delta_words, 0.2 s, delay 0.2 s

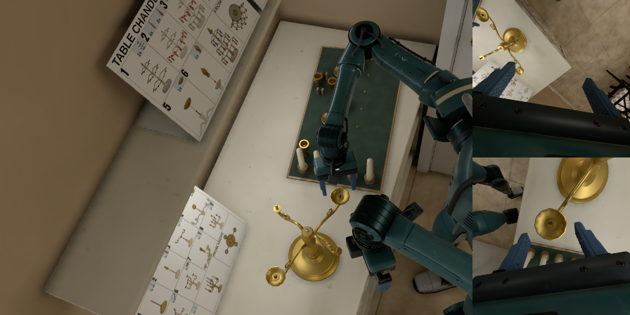R 3 1408 672, 3 97 -25, -99 0 -12, 72. L 52 1045 340, 0 100 0, 22 0 -98, 110. Base. Camera 1626, -18 85 49, 98 21 0

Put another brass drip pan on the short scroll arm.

R left 6 up 4 away 97 tipaway 5 cw 1 tipleft 1 L right 0 B500500500
